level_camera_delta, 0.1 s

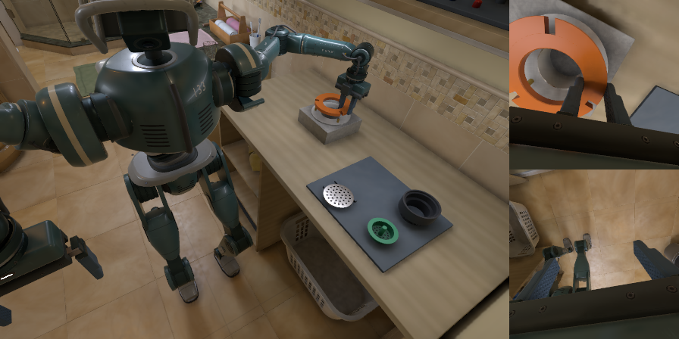R -285 417 140, 0 100 0, -84 0 -54, 110. L 359 590 876, 0 100 -1, 64 0 -77, 31. Base. Camera 1569, 2 73 68, 100 -2 0

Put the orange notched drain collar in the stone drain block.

R499500500 L500515499500500500490 B500500500
